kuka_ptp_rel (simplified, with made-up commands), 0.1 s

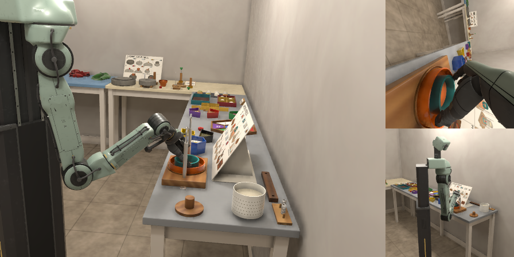R joints -58 3 121 26 -78 -81, 293 483 71, 48 41 -77, -65 76 0, 73, tips 19 -6 148, 19 118 150, 8 54 76, -13 51 68. Torso joints 653. Base. Camera 1039 -694 632, -50 82 -29, 84 54 5

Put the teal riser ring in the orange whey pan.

GRIP(75.2)
SET_thumb({thumb_x 0.1, thumb_y -1.9, thumb_z 0.0})
SET_index({index_x 0.0, index_y 2.9, index_z 0.0})
